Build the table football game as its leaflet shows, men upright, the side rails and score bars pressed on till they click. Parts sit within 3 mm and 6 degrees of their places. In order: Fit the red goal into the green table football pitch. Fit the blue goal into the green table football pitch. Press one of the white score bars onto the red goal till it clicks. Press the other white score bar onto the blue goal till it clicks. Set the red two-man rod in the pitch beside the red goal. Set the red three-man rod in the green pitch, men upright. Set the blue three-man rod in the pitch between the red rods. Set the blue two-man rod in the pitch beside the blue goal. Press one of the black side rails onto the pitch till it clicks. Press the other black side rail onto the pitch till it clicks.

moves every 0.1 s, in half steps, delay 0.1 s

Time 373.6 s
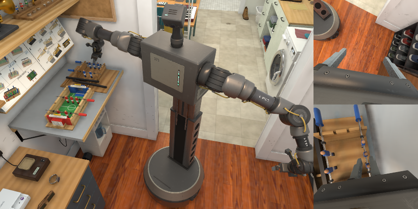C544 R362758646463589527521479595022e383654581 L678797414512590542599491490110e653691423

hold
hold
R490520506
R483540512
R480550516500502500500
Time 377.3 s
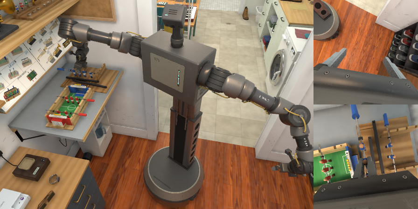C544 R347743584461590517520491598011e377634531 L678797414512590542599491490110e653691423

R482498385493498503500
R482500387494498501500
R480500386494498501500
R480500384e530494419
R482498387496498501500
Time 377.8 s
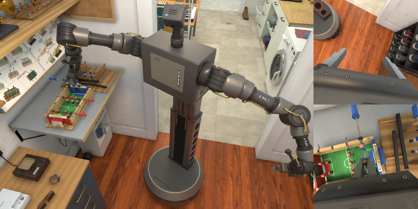C544 R343744554459591511518496598011e383631510 L678797414512590542599491490110e653691423

R482502385496498501500
R482520393496500501500e534538407
R484540402498500501500e535576397
R489570432e525606413
R492588463e511612445
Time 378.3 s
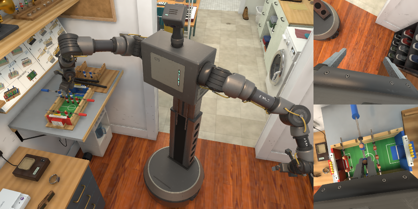C544 R338747527459591508518499598011e391638487 L678797414512590542599491490110e653691423

R496582489e503602470
R500560502e505580481
R501532504e502548490
R502512500e501520496
R500500498e498506500
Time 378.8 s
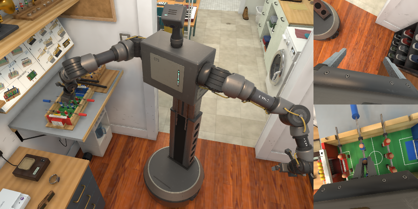C544 R337765522459591508518500598011e394660478 L678797414512590542599491490110e653691423

hold
hold
hold
hold
hold
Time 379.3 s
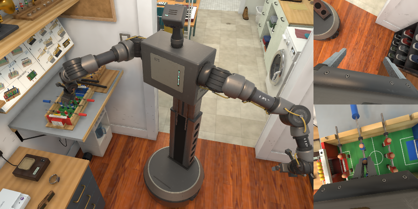C544 R337765522459591508518500598011e394661478 L678797414512590542599491490110e653691423

R500504500
R502510500
R501514502
R500514502
R500512502
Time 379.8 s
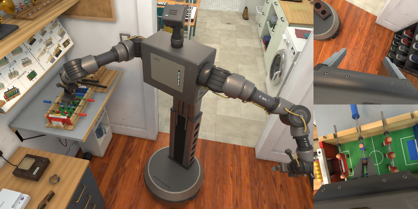C544 R338767522459591508518500598011e393662478 L678797414512590542599491490110e653691423

R500508500
hold
hold
R500500500
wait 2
R500500500500500500511
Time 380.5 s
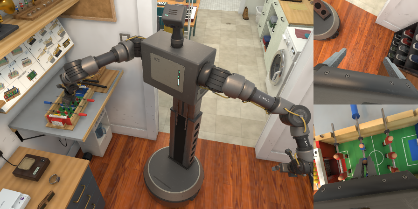C544 R338769522459591508518499598011e393664478 L678797414512590542599491490110e653691422

hold
hold
hold
hold
hold
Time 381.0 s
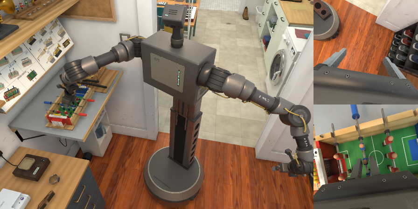C544 R338769522459591508518499598022e393664478 L678797414512590542599491490110e653691422

hold
hold
R500474502
R499446504
R502418519498500501500
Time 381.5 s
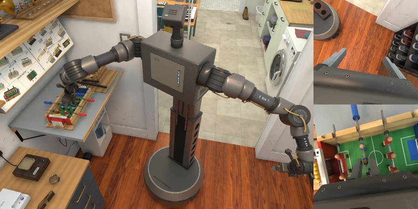C544 R337765522459591508518500598022e393663478 L678797414512590542599491490110e653691423

R507412539496500501500
R513422569494502501500e470426557
R516446590494502501500
R517472609
R516490615500502502500
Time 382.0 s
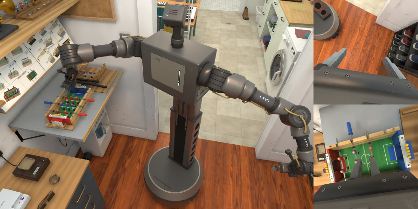C544 R340747537458591505519503598022e389646487 L678797414512590542599491490110e653691422

R517498617504502501500
R520500614508502500500
R522500616509502498500
R522500616509502498500e471506590
R521500618509502498500e474508592
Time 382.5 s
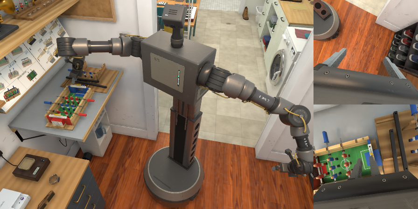C544 R345747566458590510520499598022e379647508 L678797414512590542599491490110e653691422

R519500618507502497500
R520502616
R520502614
R520502614498502500500
R515508610496502501500
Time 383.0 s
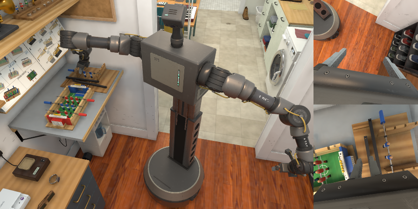C544 R350747596460591513521495598022e374649533 L678797414512590542599491490110e653691422

R506526604494502501500
R497542592493502503500
R488546561
R484542531
R488526509
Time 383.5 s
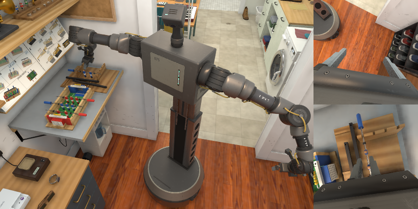C544 R350755618459591509522500597022e375656560 L678797414512590542599491490110e653691422

R494512501
R500502498500500500500
hold
hold
hold
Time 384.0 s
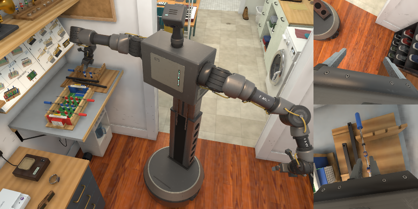C544 R349758618459591509523500597022e376658563 L678797414512590542599491490110e653691422

R498500500
R494510501
R487530503
R482546506
R478550507
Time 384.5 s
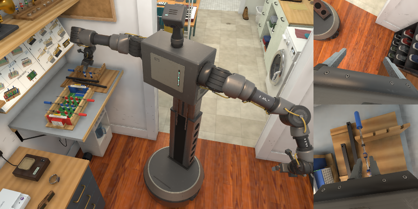C544 R347762619459591509523500597022e376659564 L678797414512590542599491490110e653691422

R482540506
R489522504
R496506501
R499500498
hold
